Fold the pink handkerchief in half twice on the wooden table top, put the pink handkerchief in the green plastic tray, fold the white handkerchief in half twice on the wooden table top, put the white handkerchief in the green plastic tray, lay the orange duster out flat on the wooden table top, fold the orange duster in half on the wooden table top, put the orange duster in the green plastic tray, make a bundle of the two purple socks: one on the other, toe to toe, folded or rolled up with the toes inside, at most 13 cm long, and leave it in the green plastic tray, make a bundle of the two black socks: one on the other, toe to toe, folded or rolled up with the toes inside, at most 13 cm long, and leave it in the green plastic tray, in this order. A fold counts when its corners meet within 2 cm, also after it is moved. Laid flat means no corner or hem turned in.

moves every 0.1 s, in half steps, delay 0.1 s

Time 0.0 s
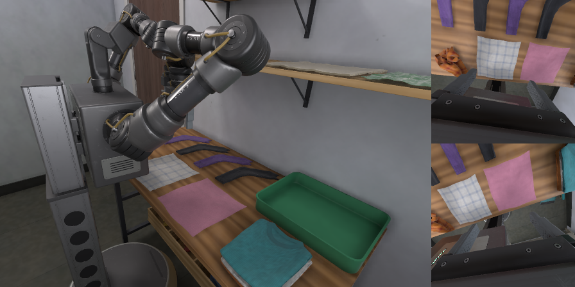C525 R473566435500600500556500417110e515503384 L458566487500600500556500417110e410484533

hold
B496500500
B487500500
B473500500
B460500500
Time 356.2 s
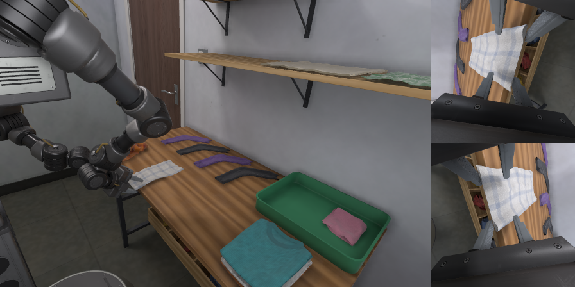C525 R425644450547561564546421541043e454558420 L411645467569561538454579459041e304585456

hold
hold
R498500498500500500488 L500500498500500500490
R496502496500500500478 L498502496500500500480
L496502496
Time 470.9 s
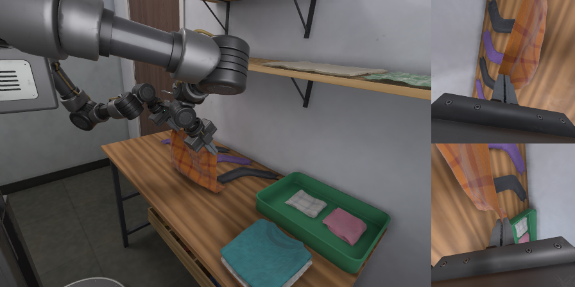C525 R505596442551578536559438552002e505512372 L464592487557578528441562448002e370578478

R527466524 L534452528496502498500
R527468522 L534450528496504496500
R527468520 L534448526496504496500
R525470518 L535456524498502498500
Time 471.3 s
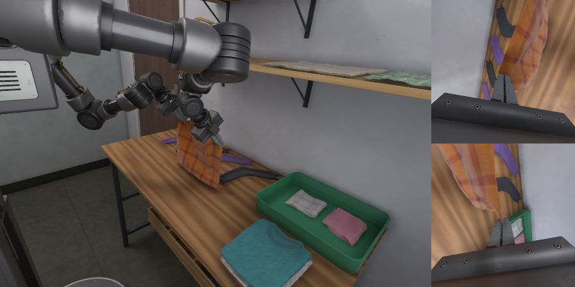C525 R510589447551578536559438552002e505506374 L471582493559577525441561448002e379576475

R521472515 L534464526498502498500
R515478511 L532478526
R513482509 L533486522498502498500
R510486505 L531492520
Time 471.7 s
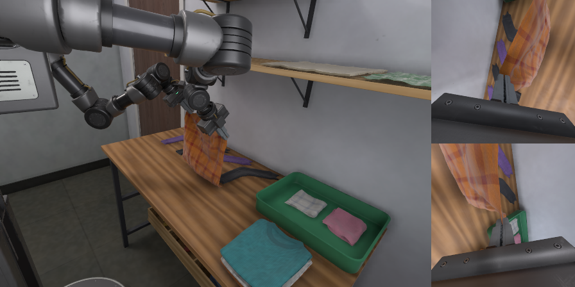C525 R515584450551578536559438552002e506503374 L478575498560577522441561448002e388573471

R510490503 L529496518
R508492501 L527498520
R506492502 L527498518
R504492502 L525498518
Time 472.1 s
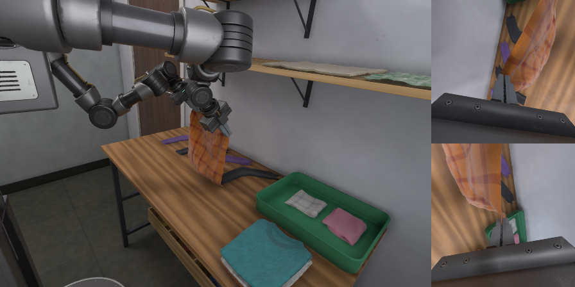C525 R517582451551578536559438552002e506501374 L484574502561577521441561448002e396571465

R504494500 L521498513
L511498509
hold
hold
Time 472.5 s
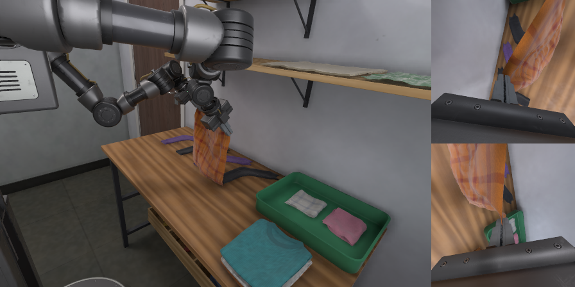C525 R517581451551578536559438552002e506501374 L488574505561577521441561448002e400568462

L500500500
hold
L500500500
hold
